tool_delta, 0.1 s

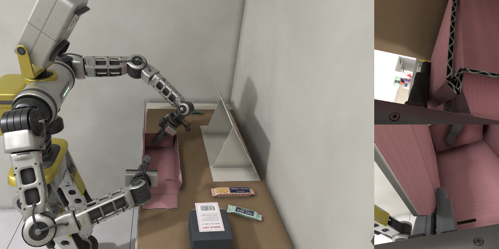R -129 738 866, -9 33 94, 100 3 8, 3. L -101 758 1082, -61 79 -6, 9 0 -100, 16. Base. Camera 808, 3 52 85, 100 -6 0

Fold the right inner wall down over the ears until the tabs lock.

R498500499500498501497 L499498498500500500493 B500500500
